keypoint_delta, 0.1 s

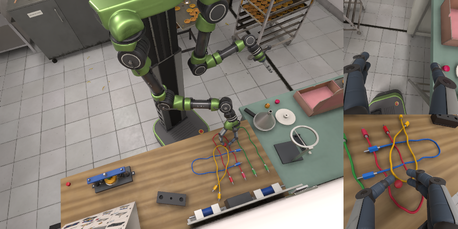R 209 1141 438, -28 71 -65, -96 -26 12, 25, tips 0 -22 146, 12 20 146, -12 21 146. L 528 1073 977, 54 82 18, 32 0 -95, 126, tips 0 75 145, 12 -74 147, -12 -74 147. Base. Camera 2047, -9 87 49, 99 10 0

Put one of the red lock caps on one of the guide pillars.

R501518502504501500496498500t500500500i500500500m500500500 L500500500500500500500500500 B500500500
